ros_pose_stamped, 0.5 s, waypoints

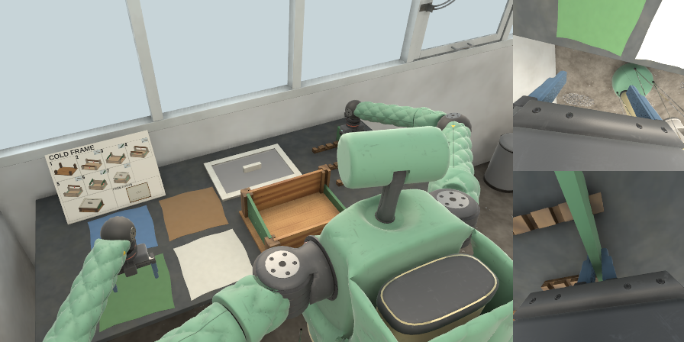R 920 -541 43, 0 0 -100, 0 -100 0, 12. L 395 570 233, 0 0 -100, 0 -100 0, 110. Base. Camera -419 497 1235, 72 -29 -63, -39 -92 -3
right_pose: {position: {x: 0.9196, y: -0.5410, z: 0.0431}, orientation: {x: 1.000, y: 0.000, z: -0.002, w: 0.002}}
right_gripper: {position: 0.0117}
left_pose: {position: {x: 0.3953, y: 0.5696, z: 0.2326}, orientation: {x: 1.000, y: -0.002, z: -0.002, w: 0.002}}
left_gripper: {position: 0.1100}
base: {forward: 0.0000, left: 0.0000, turn_left: 0.000}

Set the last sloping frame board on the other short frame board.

right_pose: {position: {x: 0.9196, y: -0.5410, z: 0.0731}, orientation: {x: 1.000, y: -0.001, z: 0.000, w: 0.000}}
right_gripper: {position: 0.0000}
left_pose: {position: {x: 0.3955, y: 0.5698, z: 0.2323}, orientation: {x: 1.000, y: -0.002, z: -0.002, w: 0.002}}
